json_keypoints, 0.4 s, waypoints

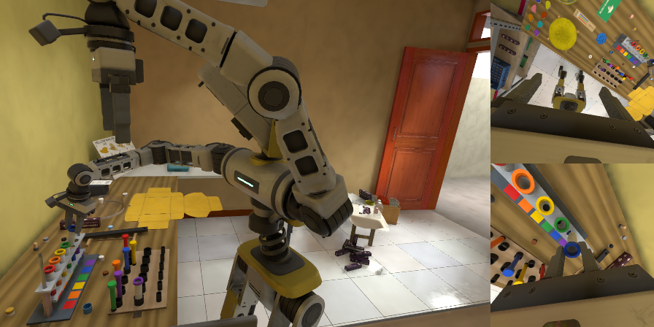R 510 -457 182, 17 -20 -97, 67 -70 26, 29. L 440 78 611, 0 0 -100, 0 -100 0, 110. Base. Camera 517 573 693, -55 -79 -27, -83 56 7
{"right": {"points": [489.6, -433.7, 297.8, 494.0, -439.9, 175.5, 526.9, -474.4, 188.4]}, "left": {"points": [439.3, 77.7, 731.3, 439.6, 12.6, 611.4, 439.4, 142.6, 611.3]}, "base": [0.0, 0.0, 0.000]}

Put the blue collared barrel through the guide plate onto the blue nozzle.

{"right": {"points": [494.5, -440.6, 285.8, 497.7, -444.7, 164.3, 524.3, -472.7, 172.4]}, "left": {"points": [439.5, 77.6, 731.3, 439.8, 12.6, 611.3, 439.6, 142.6, 611.3]}, "base": [-0.1, 0.0, 0.000]}
